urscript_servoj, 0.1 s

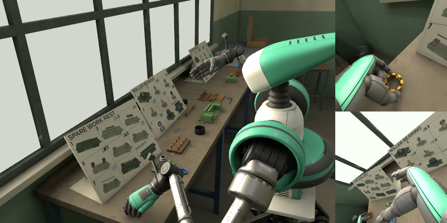R joints 16 55 40 109 -77 89 -111, 418 -361 376, 15 96 -25, 92 -23 -32, 96, tips 15 -12 123, 21 106 124, 4 106 125, -13 107 122, -28 104 102. L joints 24 51 -42 127 6 -96 117, 463 240 18, 36 -15 -92, -48 -88 -4, 27, tips 15 -16 124, 15 -73 125, 6 -44 72, -10 -40 63, -21 -39 57. Torso joints 275. Base. Camera -14 896 782, 40 -81 -42, -90 -43 -3
servoj([0.2731, 0.9611, 0.7031, 1.9009, -1.3416, 1.5454, -1.9410]) # right
rq_move(0) # right
set_thumb([0.015, -0.012, 0.123]) # right
set_index([0.021, 0.106, 0.124]) # right
set_middle([0.004, 0.106, 0.125]) # right
set_ring([-0.013, 0.107, 0.122]) # right
set_little([-0.028, 0.104, 0.102]) # right
servoj([0.4184, 0.8985, -0.7305, 2.2171, 0.0978, -1.6682, 2.0415]) # left
rq_move(183) # left
set_thumb([0.015, -0.016, 0.124]) # left
set_index([0.015, -0.073, 0.125]) # left
set_middle([0.006, -0.044, 0.072]) # left
set_ring([-0.010, -0.040, 0.063]) # left
set_little([-0.021, -0.039, 0.057]) # left
set_torso([0.275])
set_base([0.000, 0.000, 0.0000])

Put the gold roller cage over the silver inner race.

rq_move(224) # left
set_thumb([0.016, -0.026, 0.123]) # left
set_index([0.016, -0.066, 0.125]) # left
set_middle([0.006, -0.044, 0.069]) # left
set_ring([-0.010, -0.040, 0.060]) # left
set_little([-0.020, -0.040, 0.055]) # left
set_base([0.000, 0.000, 0.0001])
